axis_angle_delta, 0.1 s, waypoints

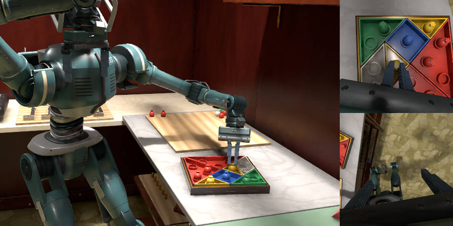R 355 -217 399, 0 0 -100, 0 -100 0, 110. L 540 263 58, 23 -36 -90, -85 -53 0, 11. Base. Camera 1242 -884 600, -63 73 -27, 75 66 3

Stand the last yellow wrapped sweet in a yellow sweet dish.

left position: 0.0 0.0 -0.3; rotation: -0.41 -0.16 0.90 0.5; gripper: 0.0
base: 0.0 0.1 0.0
